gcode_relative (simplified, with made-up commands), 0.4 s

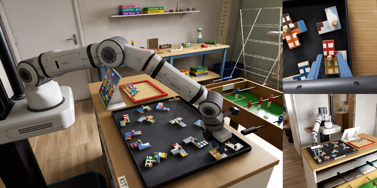R 691 -455 32, 31 0 -95, 1 -100 0, 28. Base. Camera 235 -860 536, 30 85 -42, 93 -36 -5

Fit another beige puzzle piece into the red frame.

G91 G1 X0.2 Y-0.2 Z0.3 A0.0 B0.0 C0.0 S0.2
